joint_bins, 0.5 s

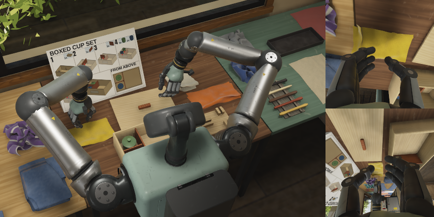R joints 120 53 -108 108 -68 32 -29, 512 -188 203, 0 41 -91, -100 -1 0, 24, tips 0 -22 145, 23 20 146, 0 20 146, -23 20 147. L joints 122 24 -127 98 -65 25 -107, 557 167 117, 0 2 -100, 7 -100 -2, 22, tips 0 21 145, 23 -19 147, 0 -19 147, -23 -19 146. Torso joints 613. Base. Camera -522 378 1554, 55 -30 -78, -42 -91 5

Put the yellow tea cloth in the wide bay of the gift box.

130 130 127 128 127 130 126 50 128 128 128 128 128 128 128 128 128 128 128 128 129 126 127 128 129 129 117 45 128 128 128 128 128 128 128 128 128 128 128 128 127 128 128 128
